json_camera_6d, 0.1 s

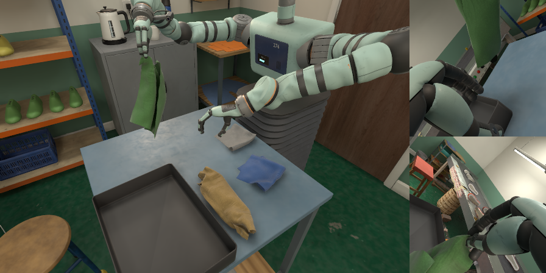R -174 -238 667, 0 97 25, -1 25 -97, 0, tips 14 43 103, 18 54 105, 4 31 101. L 21 -16 703, -33 76 56, 94 25 22, 45, tips 13 -10 105, 18 -68 105, 3 -68 106. Base. Camera 576, -1 -80 -60
{"right": {"position": [-0.174, -0.238, 0.667], "rotation": [1.000, -0.002, -0.011, -0.010, 0.255, -0.967], "gripper": 0.000, "thumb": [0.014, 0.043, 0.103], "index": [0.018, 0.054, 0.105], "middle": [0.004, 0.031, 0.101]}, "left": {"position": [0.021, -0.016, 0.703], "rotation": [-0.026, -0.605, 0.796, 0.942, 0.252, 0.222], "gripper": 0.045, "thumb": [0.013, -0.010, 0.105], "index": [0.018, -0.068, 0.105], "middle": [0.003, -0.068, 0.106]}, "base": [0.000, 0.000, 0.000]}

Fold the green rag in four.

{"right": {"position": [-0.176, -0.228, 0.665], "rotation": [1.000, -0.002, -0.013, -0.012, 0.260, -0.966], "gripper": 0.000, "thumb": [0.017, 0.066, 0.090], "index": [0.017, 0.038, 0.099], "middle": [0.004, 0.029, 0.100]}, "left": {"position": [0.019, -0.012, 0.701], "rotation": [-0.026, -0.608, 0.794, 0.942, 0.250, 0.222], "gripper": 0.045, "thumb": [0.013, -0.010, 0.105], "index": [0.018, -0.068, 0.105], "middle": [0.004, -0.068, 0.106]}, "base": [-0.001, 0.000, -0.001]}
